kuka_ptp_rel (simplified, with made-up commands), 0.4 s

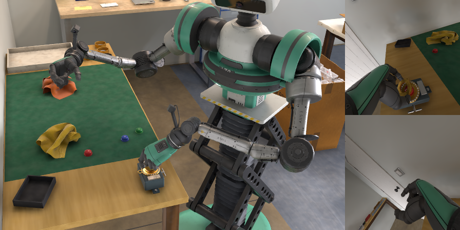R joints 11 44 17 103 -78 49 -144, 532 -306 381, 28 96 -10, 96 -27 6, 24, tips 15 20 124, 15 74 125, 6 44 75, -10 40 66, -21 39 59. L joints 43 28 -71 111 28 -60 62, 390 -87 84, -15 -33 -93, -93 37 1, 26, tips 15 -19 124, 14 -75 125, 6 -45 62, -10 -42 56, -22 -42 51. Torso joints 320. Base. Camera 1186 705 983, -64 -56 -53, -67 74 2

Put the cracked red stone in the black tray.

R: PTP_REL {A1 0.03, A2 0.00, A3 -0.03, A4 -0.05, A5 0.01, A6 0.01, A7 -0.03}
R: GRIP(23.3)
L: PTP_REL {A1 -0.77, A2 -0.06, A3 2.95, A4 -11.16, A5 2.05, A6 25.76, A7 -4.02}
L: GRIP(11.4)
